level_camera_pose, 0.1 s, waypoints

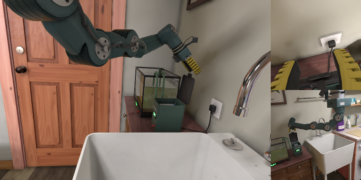R 308 98 812, 68 73 7, 11 -1 -99, 60. Base. Camera 426, 2 26 97, 100 -7 0
R577524453568573507511499401060 B500500500

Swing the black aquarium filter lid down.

R578524453568572508511500401059
